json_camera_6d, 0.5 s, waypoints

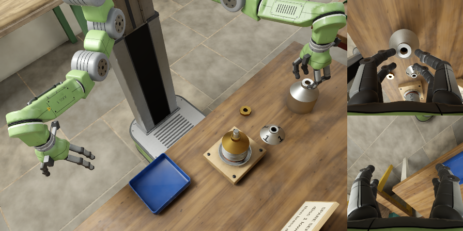R -341 162 910, 14 56 81, 99 -15 -6, 126, tips 18 -74 147, 18 74 147, -18 74 147, -18 -74 147. L 472 -130 975, 17 55 81, 45 69 -56, 39, tips 18 28 146, 18 -28 147, -18 -28 147, -18 28 146. Base. Camera 943, -14 -57 -81
{"right": {"position": [-0.341, 0.162, 0.910], "rotation": [-0.094, -0.811, 0.578, 0.986, -0.155, -0.057], "gripper": 0.126, "thumb": [0.018, -0.074, 0.147], "index": [0.018, 0.074, 0.147], "middle": [-0.018, 0.074, 0.147], "ring": [-0.018, -0.074, 0.147]}, "left": {"position": [0.472, -0.130, 0.975], "rotation": [0.876, -0.464, 0.132, 0.451, 0.691, -0.565], "gripper": 0.039, "thumb": [0.018, 0.028, 0.146], "index": [0.018, -0.028, 0.147], "middle": [-0.018, -0.028, 0.147], "ring": [-0.018, 0.028, 0.146]}, "base": [0.000, 0.000, 0.000]}

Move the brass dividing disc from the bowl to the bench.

{"right": {"position": [-0.343, 0.163, 0.910], "rotation": [-0.094, -0.811, 0.577, 0.986, -0.156, -0.058], "gripper": 0.126, "thumb": [0.018, -0.074, 0.147], "index": [0.018, 0.074, 0.147], "middle": [-0.018, 0.074, 0.147], "ring": [-0.018, -0.074, 0.147]}, "left": {"position": [0.321, -0.055, 0.884], "rotation": [0.861, -0.264, -0.435, -0.035, 0.822, -0.569], "gripper": 0.038, "thumb": [0.019, 0.027, 0.147], "index": [0.018, -0.027, 0.147], "middle": [-0.018, -0.027, 0.147], "ring": [-0.018, 0.027, 0.146]}, "base": [0.000, 0.000, 0.000]}
